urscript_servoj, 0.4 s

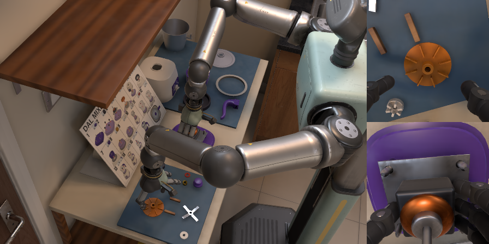R joints 100 17 -116 105 -65 3 104, 477 -59 87, 1 0 -100, 31 95 0, 56, tips 0 -38 145, 23 36 147, 0 36 147, -23 36 147. L joints 104 34 -127 91 -60 11 20, 570 248 78, 0 0 -100, 59 81 0, 75, tips 0 47 145, 23 -102 129, 0 -46 147, -23 -102 129. Torso joints 812. Base. Camera 427 989 1291, 5 -67 -74, -99 -13 5
servoj([1.7487, 0.2991, -2.0238, 1.8254, -1.1422, 0.0486, 1.8171]) # right
rq_move(141) # right
set_thumb([0.000, -0.038, 0.145]) # right
set_index([0.023, 0.036, 0.147]) # right
set_middle([0.000, 0.036, 0.147]) # right
set_ring([-0.023, 0.036, 0.147]) # right
servoj([1.8110, 0.5935, -2.2225, 1.5853, -1.0473, 0.1851, 0.3471]) # left
rq_move(103) # left
set_thumb([0.000, 0.047, 0.145]) # left
set_index([0.023, -0.102, 0.129]) # left
set_middle([0.000, -0.046, 0.147]) # left
set_ring([-0.023, -0.102, 0.129]) # left
set_torso([0.812])
set_base([0.000, 0.000, 0.0000])

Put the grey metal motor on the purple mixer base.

rq_move(108) # right
set_thumb([0.000, -0.047, 0.145]) # right
set_index([0.023, 0.044, 0.147]) # right
set_middle([0.000, 0.044, 0.147]) # right
set_ring([-0.023, 0.044, 0.147]) # right
rq_move(101) # left
set_thumb([0.000, 0.048, 0.145]) # left
set_index([0.023, -0.103, 0.129]) # left
set_base([0.000, 0.000, -0.0001])
